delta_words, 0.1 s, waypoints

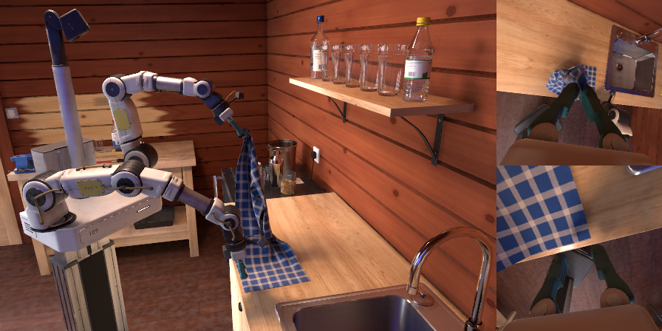R -39 693 1005, 16 99 3, 16 1 -99, 32. L -38 298 1266, 61 79 -8, 11 -18 -98, 2. Camera 1678, -1 32 95, 100 3 0

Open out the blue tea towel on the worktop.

R right 1 tipaway 0 L right 1 away 1 tipaway 0 close 2
